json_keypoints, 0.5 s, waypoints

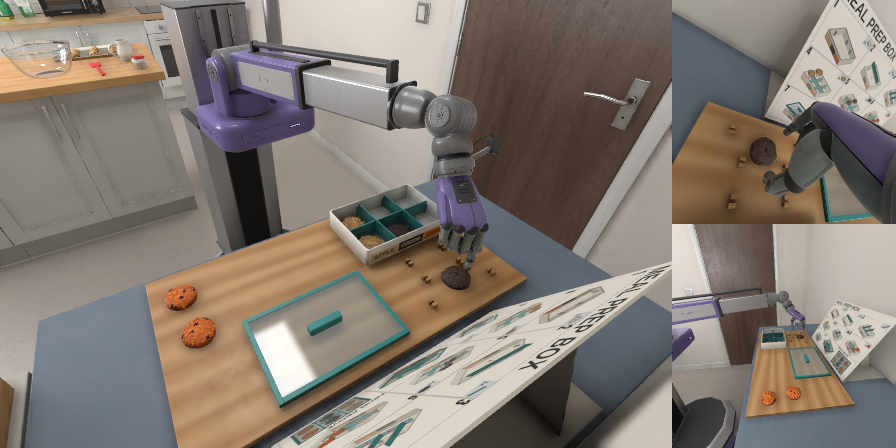R 860 25 83, -3 2 -100, 88 -46 -4, 37, tips 15 9 122, 15 86 123, 7 36 87, -8 32 78, -18 32 70. Base. Camera 1093 -429 511, -62 47 -63, 60 80 0
{"arm": {"points": [864.0, 22.9, 203.0, 834.9, 38.6, 84.2, 885.1, 12.2, 82.0], "thumb": [15.2, 9.2, 121.8], "index": [15.2, 85.8, 122.6], "middle": [6.6, 36.1, 86.8], "ring": [-8.3, 31.6, 78.4], "little": [-17.9, 32.1, 70.3]}, "base": [0.0, 0.0, 0.000]}

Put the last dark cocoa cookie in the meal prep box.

{"arm": {"points": [878.6, 24.0, 178.0, 849.8, 37.3, 58.9, 901.0, 13.5, 57.3], "thumb": [15.0, 9.1, 121.8], "index": [15.0, 86.5, 122.6], "middle": [6.5, 36.4, 86.5], "ring": [-8.3, 31.6, 78.0], "little": [-17.8, 32.2, 70.2]}, "base": [0.0, -0.1, 0.000]}
